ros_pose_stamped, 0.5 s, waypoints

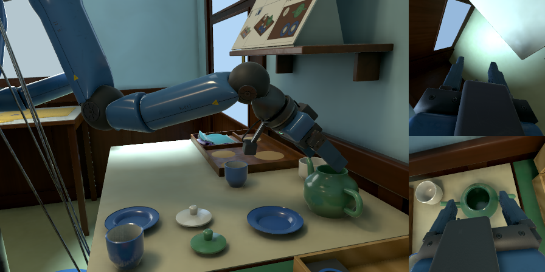R 440 -668 882, 64 -33 -69, -46 -89 0, 86. L 412 176 844, 55 0 -83, -83 0 -55, 50. Base. Camera -141 -984 1088, 63 74 -24, 76 -65 -3
right_pose: {position: {x: 0.4400, y: -0.6678, z: 0.8824}, orientation: {x: 0.895, y: -0.215, z: 0.380, w: 0.093}}
right_gripper: {position: 0.0864}
left_pose: {position: {x: 0.4122, y: 0.1759, z: 0.8438}, orientation: {x: -0.679, y: 0.676, z: -0.203, w: 0.204}}
left_gripper: {position: 0.0500}
base: {forward: 0.0000, left: 0.0000, turn_left: 0.000}

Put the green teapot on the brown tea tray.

right_pose: {position: {x: 0.4605, y: -0.6775, z: 0.8592}, orientation: {x: 0.895, y: -0.215, z: 0.380, w: 0.093}}
right_gripper: {position: 0.0464}
left_pose: {position: {x: 0.4123, y: 0.1758, z: 0.8438}, orientation: {x: -0.679, y: 0.676, z: -0.203, w: 0.203}}
